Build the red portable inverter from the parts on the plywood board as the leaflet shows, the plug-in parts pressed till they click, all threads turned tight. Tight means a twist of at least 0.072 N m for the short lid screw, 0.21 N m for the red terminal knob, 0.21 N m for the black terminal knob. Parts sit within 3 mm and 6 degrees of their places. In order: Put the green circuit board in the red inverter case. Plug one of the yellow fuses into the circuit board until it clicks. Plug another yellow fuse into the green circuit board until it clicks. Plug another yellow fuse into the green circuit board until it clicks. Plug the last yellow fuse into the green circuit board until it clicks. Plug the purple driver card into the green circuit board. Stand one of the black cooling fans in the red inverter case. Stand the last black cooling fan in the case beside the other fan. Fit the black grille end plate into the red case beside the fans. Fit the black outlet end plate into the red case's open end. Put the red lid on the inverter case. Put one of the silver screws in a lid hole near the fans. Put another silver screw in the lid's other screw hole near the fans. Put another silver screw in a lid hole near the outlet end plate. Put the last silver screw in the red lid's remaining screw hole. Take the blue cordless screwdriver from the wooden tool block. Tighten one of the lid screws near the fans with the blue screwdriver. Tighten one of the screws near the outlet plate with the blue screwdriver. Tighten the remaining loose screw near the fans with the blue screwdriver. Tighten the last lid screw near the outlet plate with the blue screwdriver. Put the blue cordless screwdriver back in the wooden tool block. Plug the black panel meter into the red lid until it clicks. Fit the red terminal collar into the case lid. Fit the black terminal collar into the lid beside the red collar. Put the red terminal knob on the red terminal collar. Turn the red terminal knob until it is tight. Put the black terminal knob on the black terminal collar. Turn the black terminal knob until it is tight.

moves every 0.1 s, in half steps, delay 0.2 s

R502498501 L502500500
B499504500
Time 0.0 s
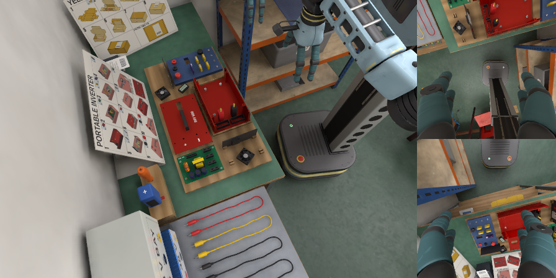C563 R531647453500600500509500400111t519434631i519566631m481566631r481434631e572602517 L556634379500600500490500600112t519566631i519434631m481434631r481566631e595597316

B496516500
L504498499 B492531500
B489544500
B487552501
B486554501
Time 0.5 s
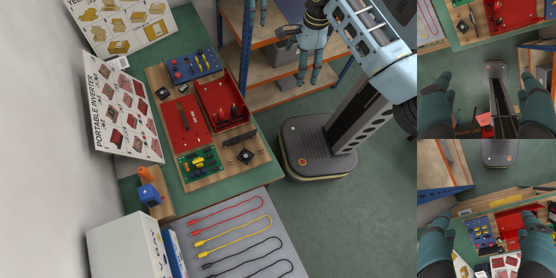C563 R533648448500600499509499400111t519434631i519566631m481566631r481434631e574602512 L558634373500600499490501600112t519566631i519434631m481434631r481566631e598597310

B487550500
R500502508 B489541500
B493527500
B498512501
R499502511 B507504504
